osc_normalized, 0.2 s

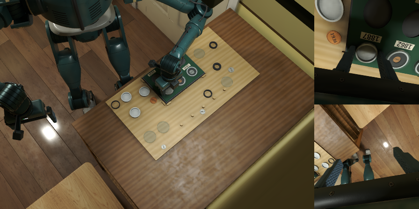R 509 -219 1095, 0 0 -100, 0 -100 0, 110. L 389 285 840, 1 1 -100, -43 90 0, 48. Base. Camera 981 52 2141, -38 12 -92, 27 96 1

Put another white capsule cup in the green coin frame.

[0.000, 0.000, 0.000, 0.000, 0.000, 0.000, -1.00, 0.000, 0.000, 0.000, 0.000, 0.000, 0.000, -0.09, 0.000, 0.000, 0.000]
